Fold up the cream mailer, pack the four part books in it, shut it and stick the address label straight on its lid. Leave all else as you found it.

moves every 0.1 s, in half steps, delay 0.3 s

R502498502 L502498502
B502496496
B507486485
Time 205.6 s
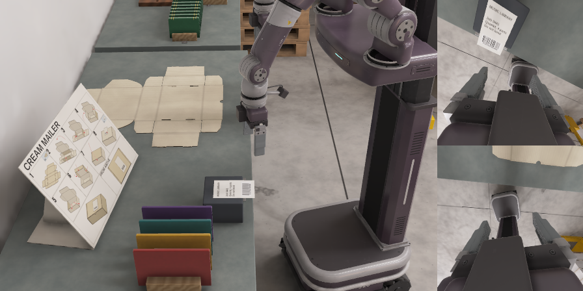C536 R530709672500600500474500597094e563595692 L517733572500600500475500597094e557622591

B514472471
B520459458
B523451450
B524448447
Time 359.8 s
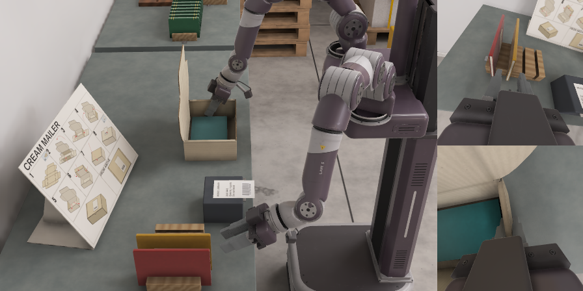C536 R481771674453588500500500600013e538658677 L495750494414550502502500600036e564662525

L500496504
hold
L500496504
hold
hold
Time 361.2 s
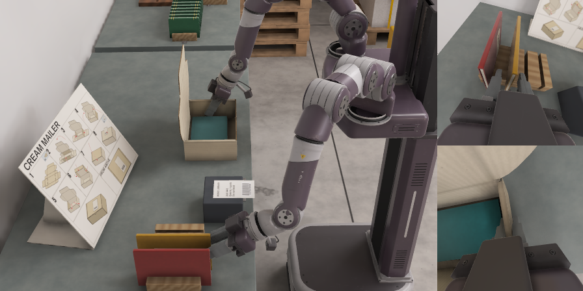C536 R481771674453588500500500600013e538658677 L481757495414550502502500600036e556671526

hold
L502498502500500500464
hold
hold
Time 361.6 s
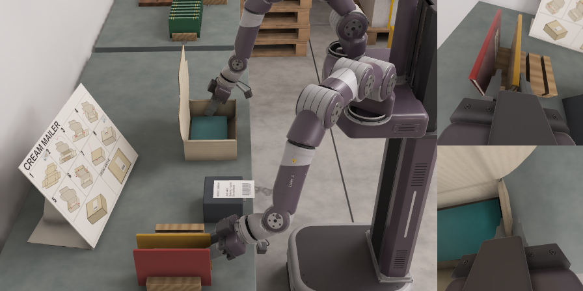C536 R481771674453588500500500600013e538658677 L477759495413550502502500600036e553675527

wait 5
L502494502
L502470500
L502440502
L501412508
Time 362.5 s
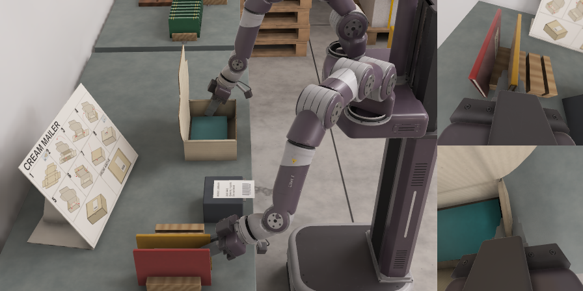C536 R481771674453588500500500600013e538658677 L477759495414550502502500600013e553675527

L501400516
L500416524
L500442528
L500468520
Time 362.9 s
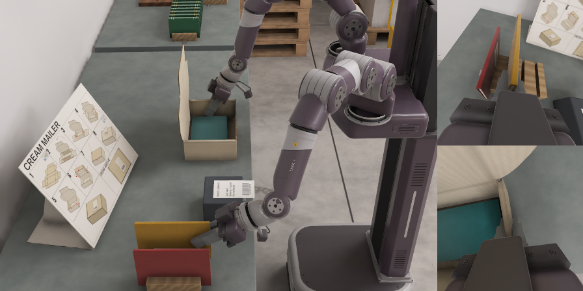C536 R481771674453588500500500600013e538658677 L478746496414551501501500600013e554666529

hold
hold
hold
L510484527483516512500
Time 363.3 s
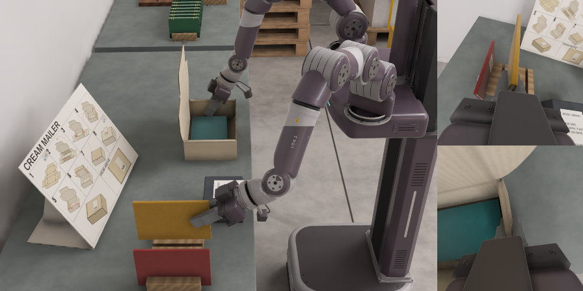C536 R481771674453588500500500600013e538658677 L478736500414551502502500600013e556655534

L521472554464534521500
L527462580448552529500
L528460598439562533500
L527462608433568536500
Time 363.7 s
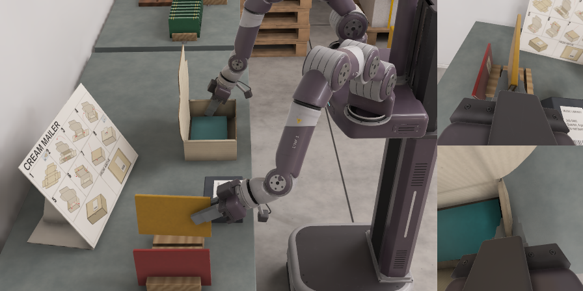C536 R481771674453588500500500600013e538658677 L479735503412546505510508599013e556654534

L526464612431570538500
L522468615433570538500
L520472613433568538500
L516476615433570538500
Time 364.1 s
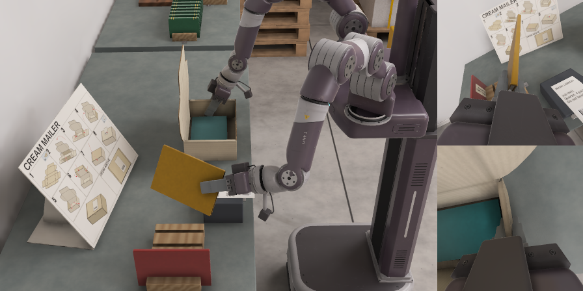C536 R481771674453588500500500600013e538658677 L484727523410532528542555572013e559651536

L514480617433570536500
L510484622433570536500
L508490622435566536500
L504494622450552528500
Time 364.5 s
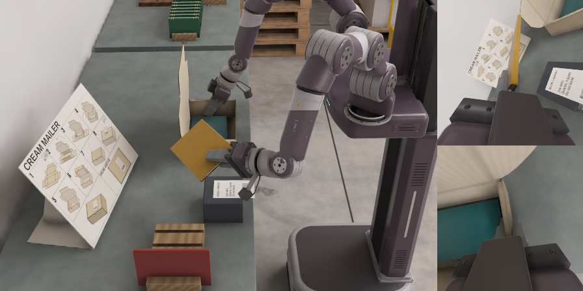C536 R481771674453588500500500600013e538658677 L488723547423531556544589511013e558648541

L501496624465536519500
L497502627479524512500
L493506629487518509500
L489510631489514507500
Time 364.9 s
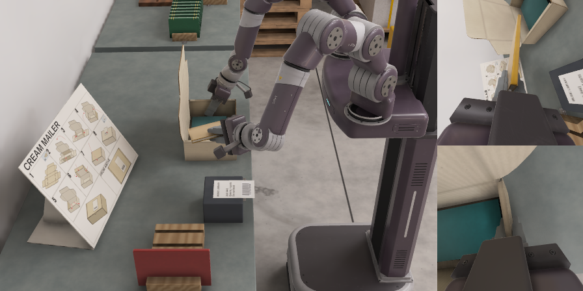C536 R481771674453588500500500600013e538658677 L489721572442543569517590459013e555641554

L485514634489512507500
L481520634489512507500
L481528628490512505500
L488544595494508503500
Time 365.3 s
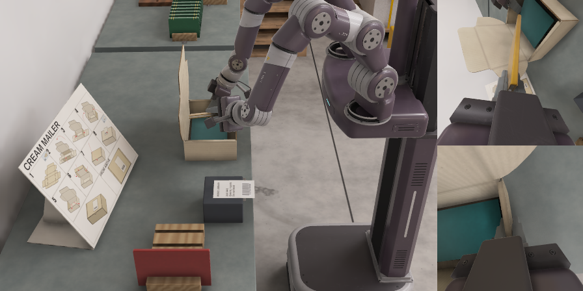C536 R481771674453588500500500600013e538658677 L486723599447547571506585448013e552638569

L499562562
L504564550
L504558552
L503552560
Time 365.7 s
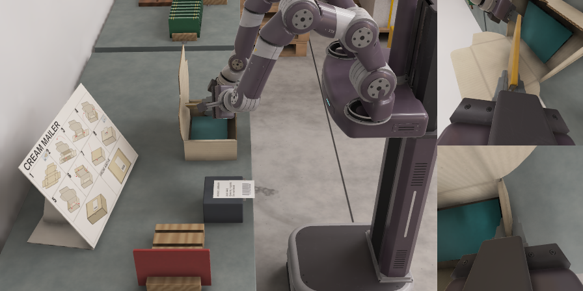C536 R481771674453588500500500600013e538658677 L483732623451550571500582442013e546641583

L503548564
L504538550
L503530532500500500511
L501516516
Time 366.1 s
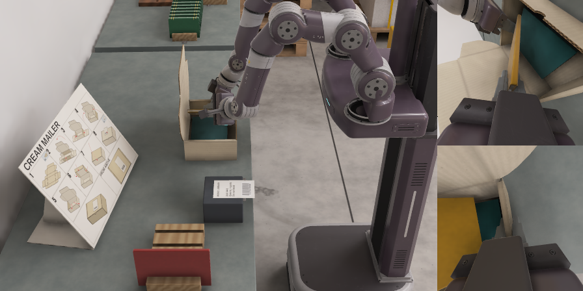C536 R481771674453588500500500600013e538658677 L483744634451550571500582442013e539651590

hold
hold
L502500500498500500510
L502510496486500501500
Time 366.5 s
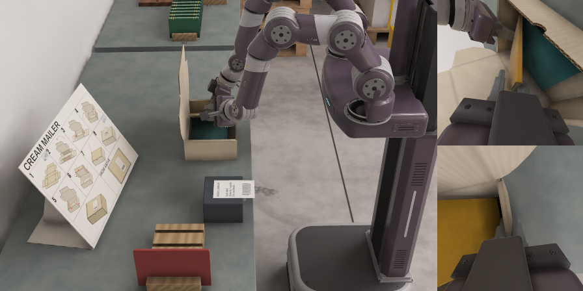C536 R481771674453588500500500600013e538658677 L483750640451550571500582442024e537657596

L501522494474500500512
L501530492470498501500
L499532492470496503515
L500532496470496505500
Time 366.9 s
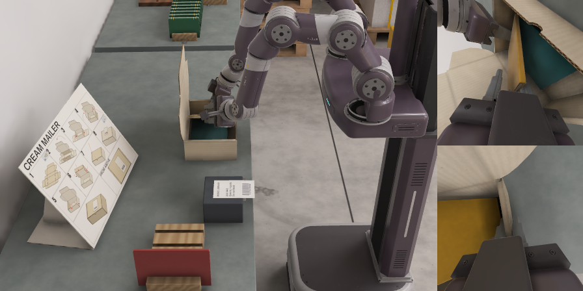C536 R481771674453588500500500600013e538658677 L483752640450554568499578437046e537656596

L498532498468496507518
L498528500468496507500
L498518500470496507514
L498508500477494508500
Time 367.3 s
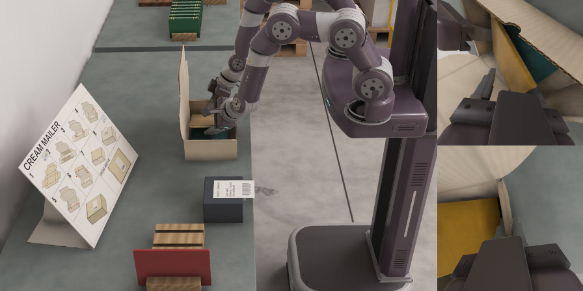C536 R481771674452588500500500600013e538658677 L482759639447566553499562422075e539656601

L496500496483494510500
L495498488489496509500
L496498482493496507500
L498498480
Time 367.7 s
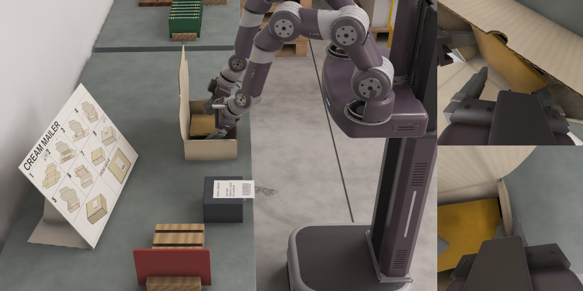C536 R481771674452588500500500600013e538658677 L482763638442572538500546411094e542658607

L500500482496500500500
L501500488
L502498496
hold
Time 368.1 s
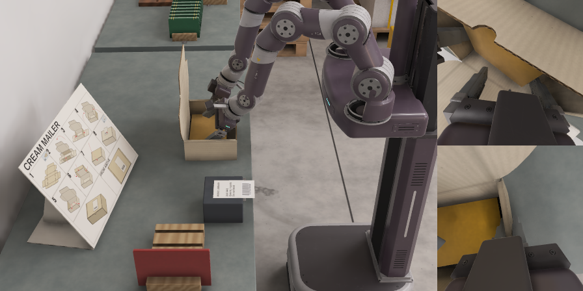C536 R481771674452588500500500600013e538658677 L481763635439572533500542409094e543658607

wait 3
L502498498
hold
L502498498
hold
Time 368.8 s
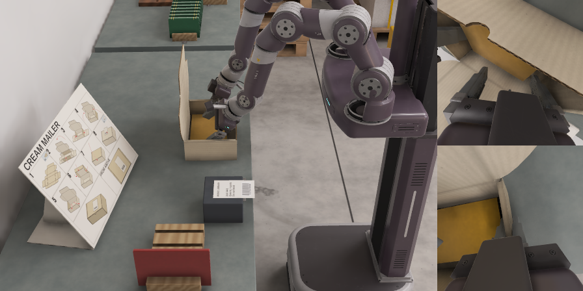C536 R481771674452588500500500600013e538658677 L481763634439572532499541409094e543658607

hold
L507470493504500502500
L513436485510500501494
L524402472518500500500
L533390459524498500490
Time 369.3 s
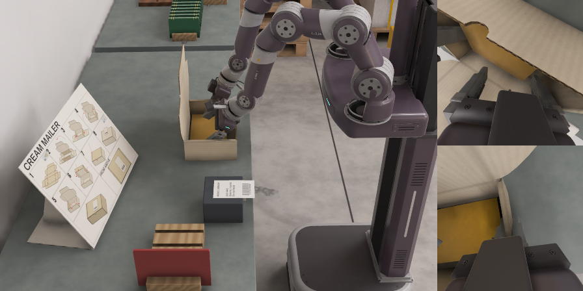C536 R481771674452588500500500600013e538658677 L481762634439572533499541409094e543658606

L527420443532490497500
L514460427536480493493
L502486405537474491500
L498494388537470491493
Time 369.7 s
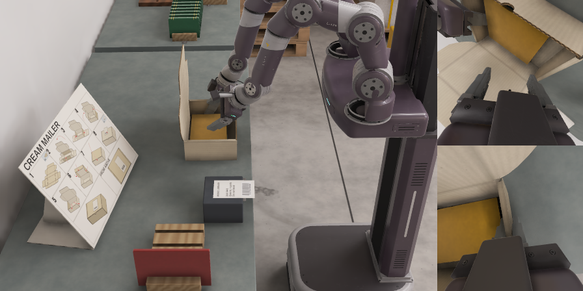C536 R481771674453588500500500600013e538658677 L486742627438566542500553415081e551644599

L495496374537466491500
L495496366537466489493
L496498358539466489500
L498498358539466491495
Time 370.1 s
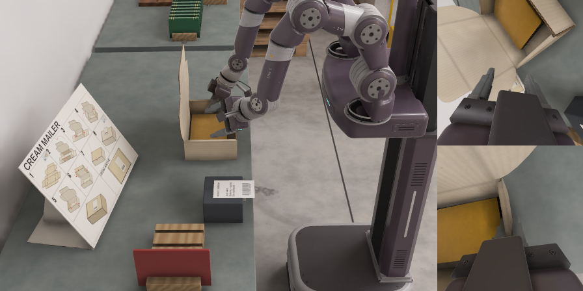C536 R481771674453588500500500600013e538658677 L486739606433559546519573435067e551641584

L500498363543460488500
L503498369551454486497
L511500375561444483500
L522500378569438482497
